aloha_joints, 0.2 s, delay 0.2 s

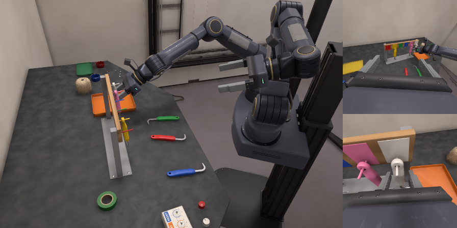R joints -24 71 20 56 103 -22 48, 692 216 132, 68 47 -57, 55 -83 -2, 48. L joints 93 -53 -6 129 69 89 86, 246 348 384, 94 10 -33, 12 -99 3, 110. Torso joints 535. Camera 222 1034 764, 20 -76 -62, -96 -27 3
[1.626, -0.932, -0.097, 2.250, 1.199, 1.558, 1.504, 1.00, -0.419, 1.230, 0.357, 0.977, 1.803, -0.380, 0.831, 0.44, 0.535]

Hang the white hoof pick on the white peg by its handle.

[1.626, -0.932, -0.098, 2.254, 1.198, 1.557, 1.500, 1.00, -0.468, 1.071, 0.221, 1.218, 1.684, -0.300, 1.095, 0.44, 0.536]
